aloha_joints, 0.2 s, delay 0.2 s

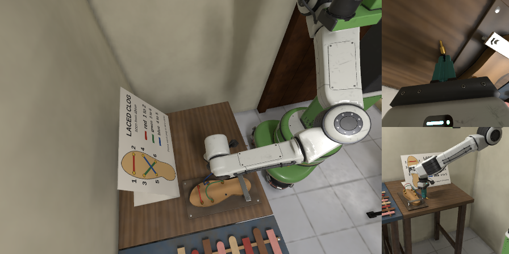R joints -87 64 108 83 -67 -73 -43, 675 267 23, -5 -3 -100, -63 77 1, 4. Torso joints 559. Base. Camera 772 520 790, -2 -53 -85, -98 16 -7
[-1.518, 1.118, 1.883, 1.446, -1.168, -1.282, -0.750, 0.04, 0.559, 0.000, 0.000, 0.000]

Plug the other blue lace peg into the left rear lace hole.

[-1.677, 1.123, 1.972, 1.795, -0.759, -1.178, -1.086, 0.00, 0.559, 0.000, 0.000, 0.000]
